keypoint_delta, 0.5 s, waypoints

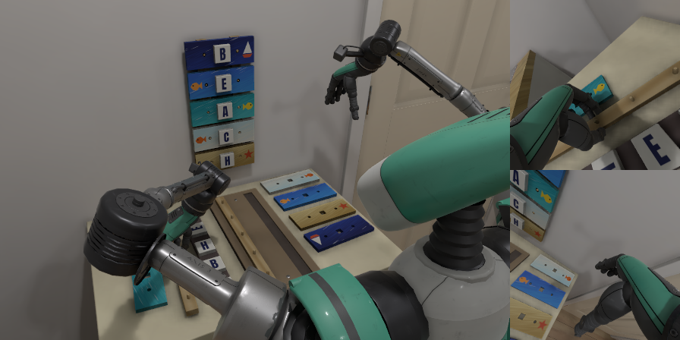R 226 383 960, 0 100 0, -41 0 91, 96, tips 15 -12 123, 21 106 124, 4 106 125, -13 107 122, -28 104 102. L -195 648 701, 1 100 0, 94 -1 35, 20, tips 15 -28 124, 23 -63 125, 6 -63 125, -10 -40 63, -21 -39 58. Base. Camera 1617, 0 51 86, 100 0 0

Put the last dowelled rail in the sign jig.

R501500499498500501499499501 L523456508486501496514500506t503471489i498515495m500514494r500500495l500499496 B500500500
